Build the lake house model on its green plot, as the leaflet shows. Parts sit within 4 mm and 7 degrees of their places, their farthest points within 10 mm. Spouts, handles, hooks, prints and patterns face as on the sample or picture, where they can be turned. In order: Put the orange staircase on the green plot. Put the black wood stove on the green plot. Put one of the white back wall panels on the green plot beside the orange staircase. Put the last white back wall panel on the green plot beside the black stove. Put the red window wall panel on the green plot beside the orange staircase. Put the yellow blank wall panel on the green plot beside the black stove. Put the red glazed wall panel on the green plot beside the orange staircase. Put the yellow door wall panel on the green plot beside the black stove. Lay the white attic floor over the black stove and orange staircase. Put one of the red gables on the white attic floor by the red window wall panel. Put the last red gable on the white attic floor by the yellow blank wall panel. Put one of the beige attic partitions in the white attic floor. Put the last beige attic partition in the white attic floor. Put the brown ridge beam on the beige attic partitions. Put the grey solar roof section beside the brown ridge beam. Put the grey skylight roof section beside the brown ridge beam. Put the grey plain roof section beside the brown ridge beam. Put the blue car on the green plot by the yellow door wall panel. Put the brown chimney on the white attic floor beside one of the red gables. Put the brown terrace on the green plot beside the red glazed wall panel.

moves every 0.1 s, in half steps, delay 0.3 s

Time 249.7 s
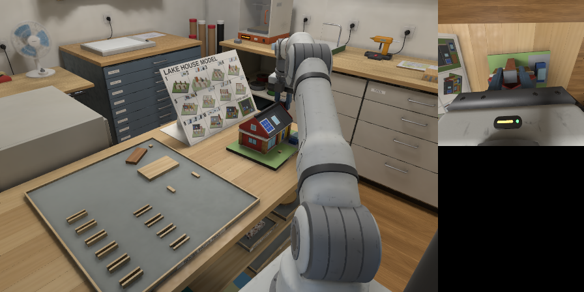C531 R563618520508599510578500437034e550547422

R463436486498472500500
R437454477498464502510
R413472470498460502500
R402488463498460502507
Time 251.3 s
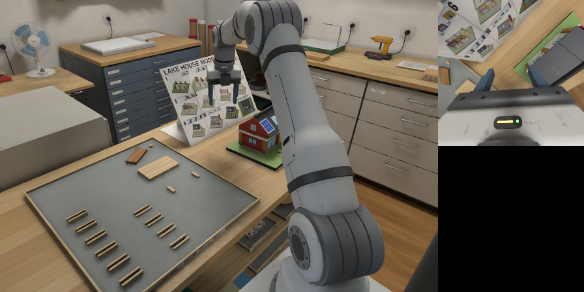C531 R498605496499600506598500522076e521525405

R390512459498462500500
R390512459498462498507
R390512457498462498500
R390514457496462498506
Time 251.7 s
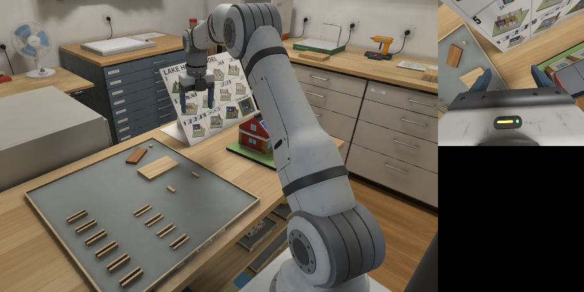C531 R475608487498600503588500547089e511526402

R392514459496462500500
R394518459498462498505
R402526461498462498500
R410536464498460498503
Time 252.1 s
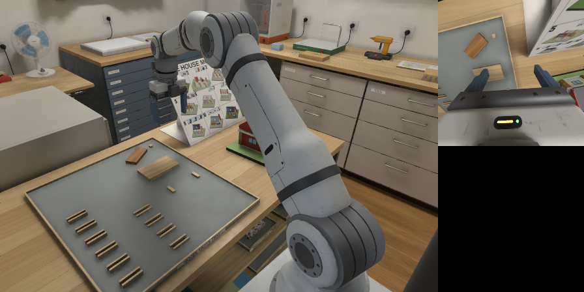C531 R453610479499600501572500569102e499532400

R429554473498460500500
R447570480500460500500
R470586489500464500500
R488590495500468500500
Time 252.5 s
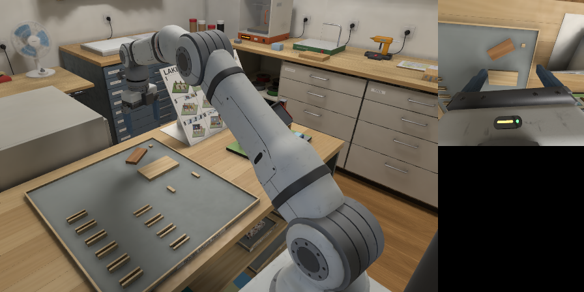C531 R433616471500600500550500587110e488541400

R500574500500476500500
R502548500500484502500
R500522500500492502500
hold
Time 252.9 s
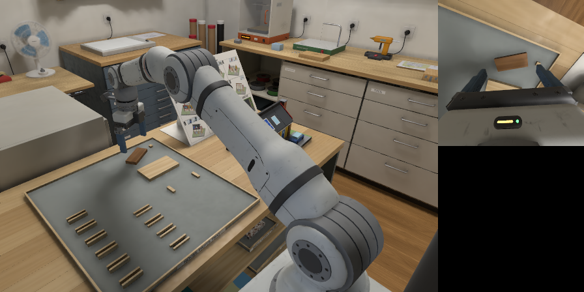C531 R428633469501600499527501596110e484549401

hold
hold
hold
hold
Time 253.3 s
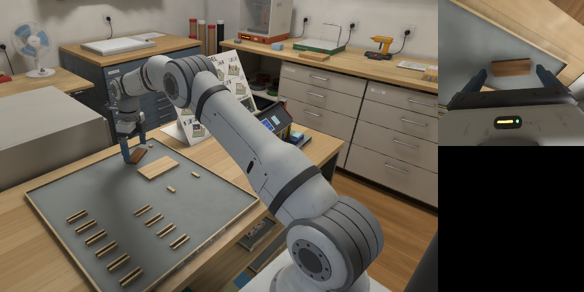C531 R428638469500600499522501597110e484550402

R502510500
R504522500
R504526500
R500522500
R500512498
hold
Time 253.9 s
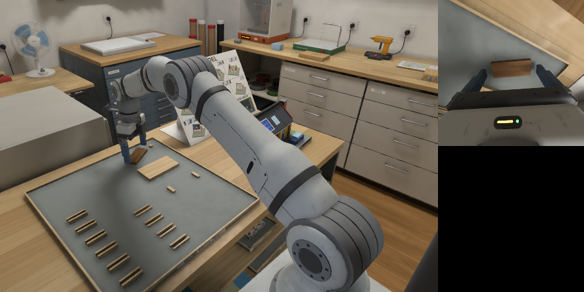C531 R428640469500600499522501597110e484551402

R500498500502500500500
R500498500502500500460
R500498500500500500460
R500500500500500500460
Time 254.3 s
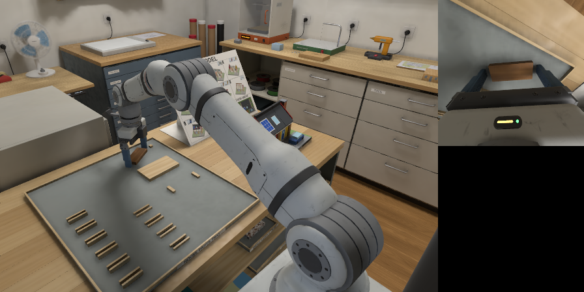C531 R428643469500600499522501597110e483552402

R500500500500500500460
R500500500500500500460
R500498500500500500460
R500498500500500500490
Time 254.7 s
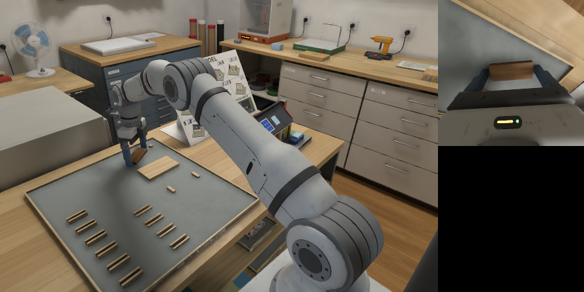C531 R428643469500600500522500597094e483552402

R500498500500500500490
R500498500500500500490
hold
hold
hold
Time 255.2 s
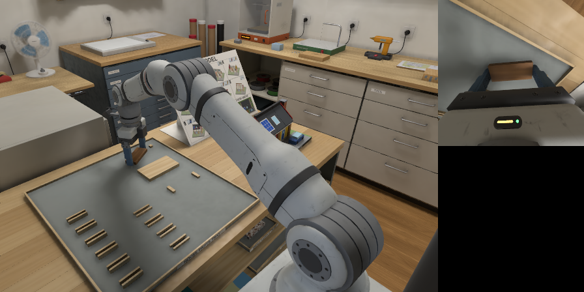C531 R428643470500600500522500597089e483552402

R500500498
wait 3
R502478500
R508458498
R540446492500502500500
R575452483500506500500
R601464479500510500500
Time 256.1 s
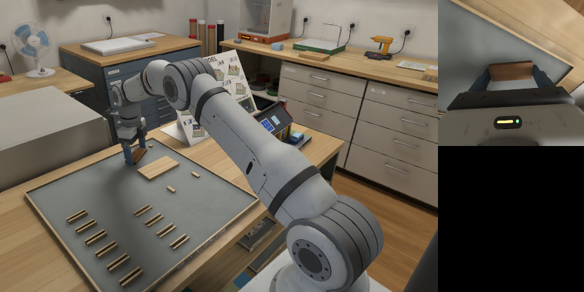C531 R428640469500600500522500597089e484549402

R609478475500510500500
R611490475498510498500
R613492475498510498500
R613490475498510500500
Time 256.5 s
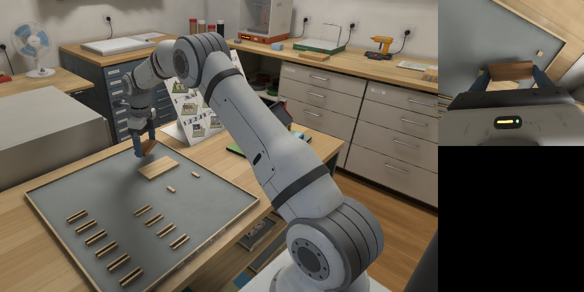C531 R441632467500600500526500597089e492536399

R613490477500510500500
R613490477500510498500
R613492479500510498500
R613490479500510500500
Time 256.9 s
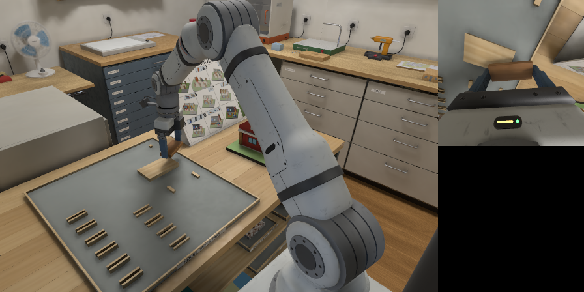C531 R466630461500600499533501594089e507519394

R613490479500510500500
R613490479500510498500
R613492481498510498500
R613492483498512498500
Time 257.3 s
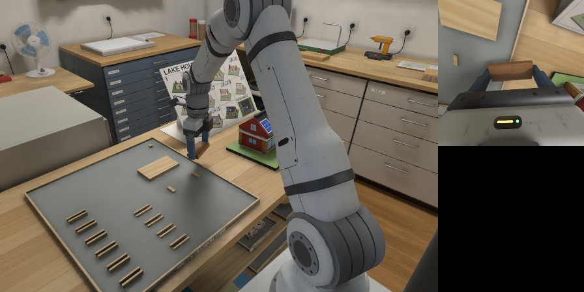C531 R486629457500600500539500592089e516513390

R615492485500512500500
R615490487500510500500
R615490489500510498500
R614492495500512498500
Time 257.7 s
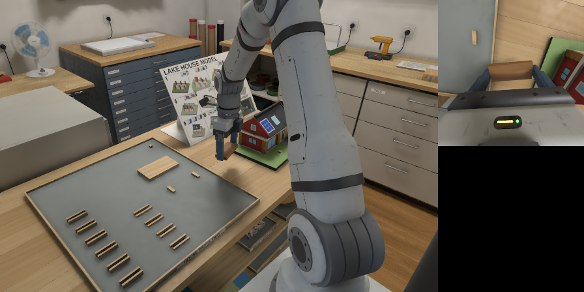C531 R509627453500600499546501589089e528507386

R612492503500512498500
R603492525500512500500
R590496550500512500500
R563506577500512498500
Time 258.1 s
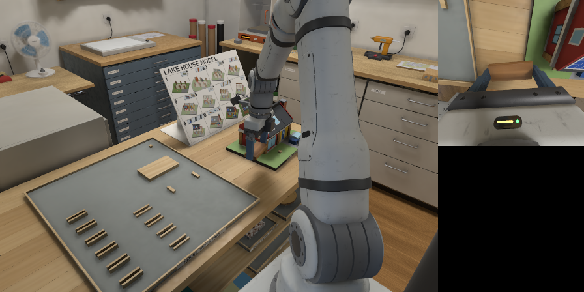C531 R536625451500600499554501584089e541503383

R540516594500510498500
R522536589500508498500
R515552573500506500500
R508554542
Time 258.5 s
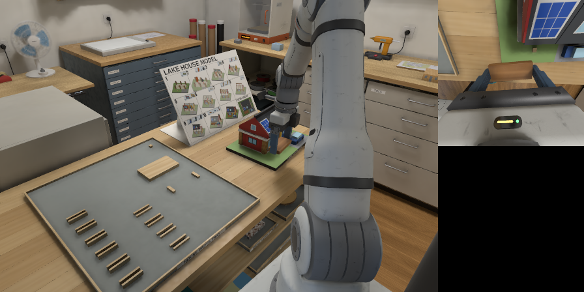C531 R552625462500600499561501579089e547510392

R503540516
R500520502
R500506498
hold
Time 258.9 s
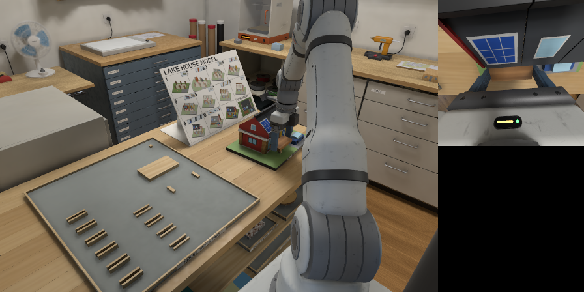C531 R555635475500600498563501577089e549519403

hold
R500500500
R500504500
R500510498
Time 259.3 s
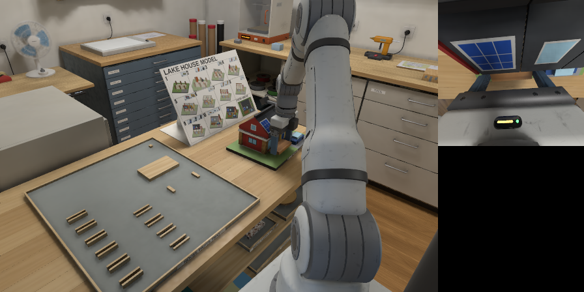C531 R555637475500600499563501577089e549519403

R500512498498500498500
R502512498
R502510500
R502508500
hold
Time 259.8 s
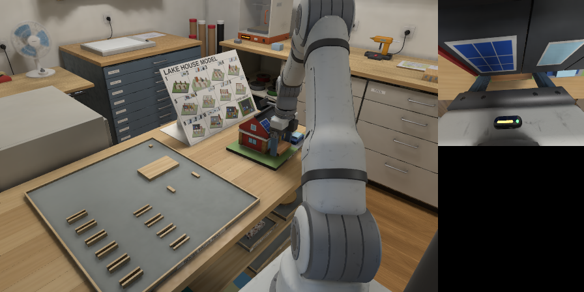C531 R555638474500600499563501577089e549520404

R498502500
hold
R498502498
hold
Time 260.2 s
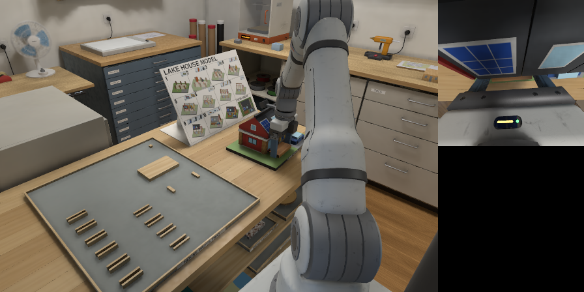C531 R555640474501600498563501577089e549521405

R500502498
R502504498
R502506500
R500506500
R500508500
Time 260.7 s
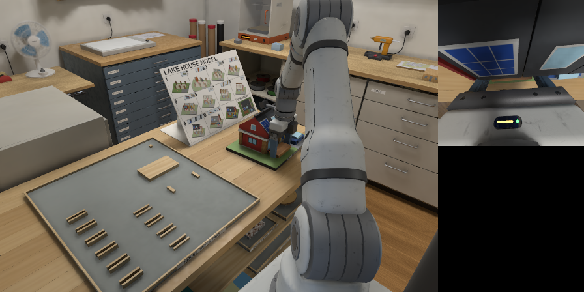C531 R555640474501600498563501577089e548521405

R500508500
R500508500
hold
hold
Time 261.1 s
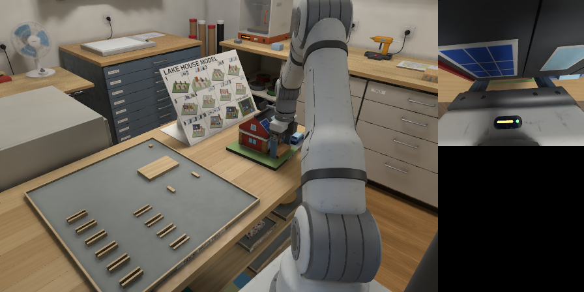C531 R555641474501600498563501577089e548522405

R500502500
R500498500500500500511
hold
hold
hold
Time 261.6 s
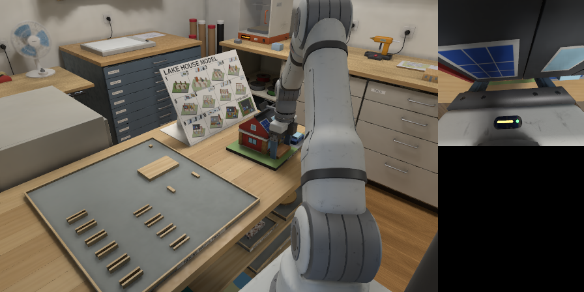C531 R555641474501600499563500577089e548521405

hold
hold
hold
hold
R502482498
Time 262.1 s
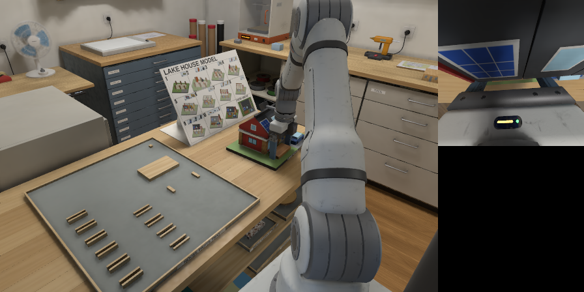C531 R555641474501600499563500577100e548521405

R502460498
R500434500
R500420500
R500414500
R500412500
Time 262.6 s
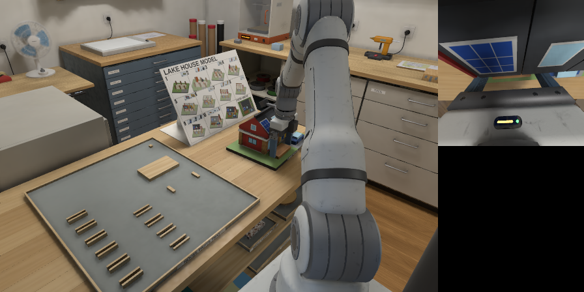C531 R555636474501600499563500577100e548518402

R500410500
R500412500
R500412496
R500414490498500500503
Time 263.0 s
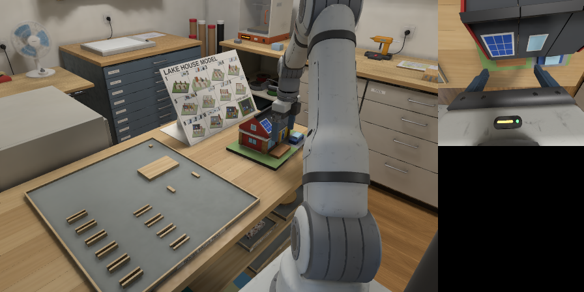C531 R555618474501600499563500577100e548511394

R497418470
R496428446500500500506
R494444422
R494458408500500500503
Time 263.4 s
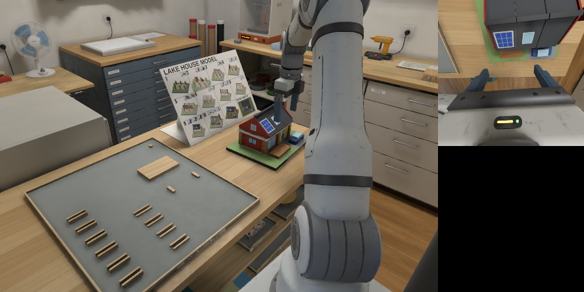C531 R555600473501600498563501577100e547506387

R492470406
R492476412
R495484432
R498490458
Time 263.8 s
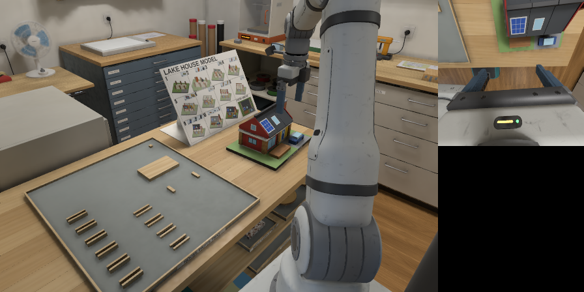C531 R553590457501600499563500577109e546496369

R499496482
hold
hold
hold
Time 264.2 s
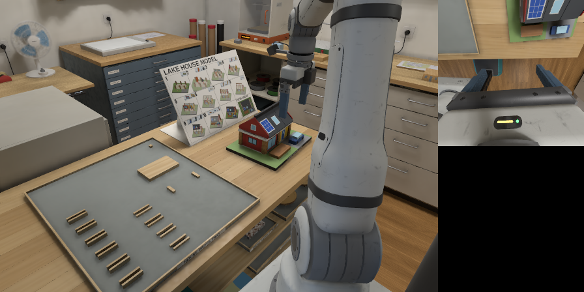C531 R552587445501600499563500577109e545493360

hold
hold
hold
hold
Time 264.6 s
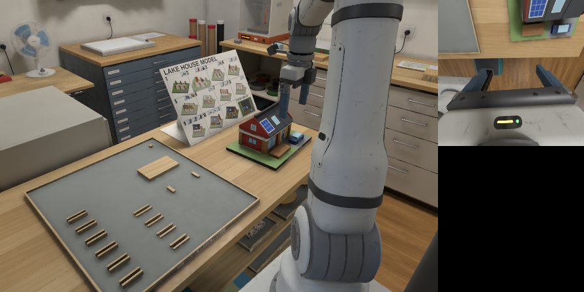C531 R552587445501600498563501577109e545493360

hold
hold
hold
hold
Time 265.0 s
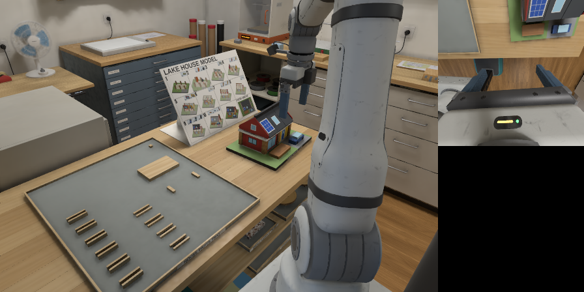C531 R552587445501600498563501577109e545493360

hold
hold
hold
hold
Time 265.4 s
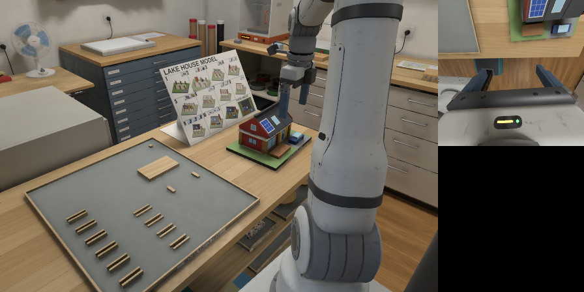C531 R552587445501600498563501577109e545493360

done
